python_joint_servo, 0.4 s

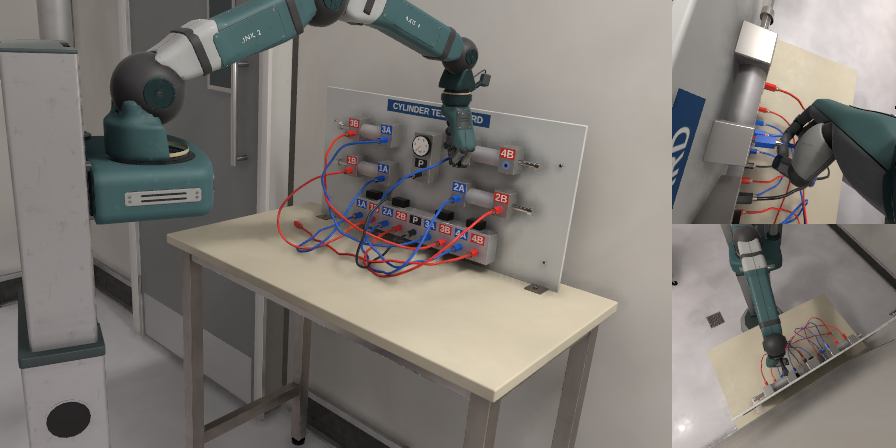R joints -7 57 54 66 105, 734 111 1108, 12 60 -79, -7 -79 -61, 0, tips 17 38 106, 19 51 107, 7 46 62. Torso joints 795. Base. Camera -115 -1030 1396, 42 85 -31, 90 -43 5
arm.servo_j([-0.121, 0.989, 0.949, 1.151, 1.824])
arm.gripper.move(0.000)
arm.move_thumb(0.017, 0.038, 0.106)
arm.move_index(0.019, 0.051, 0.107)
arm.move_middle(0.007, 0.046, 0.062)
torso.move(0.795)
base.move(0.000, 0.000, 0.000)

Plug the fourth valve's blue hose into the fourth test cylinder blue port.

arm.servo_j([-0.128, 1.071, 0.797, 1.219, 1.829])
arm.move_thumb(0.021, 0.060, 0.089)
arm.move_index(0.025, 0.028, 0.088)
base.move(0.000, 0.000, -0.001)
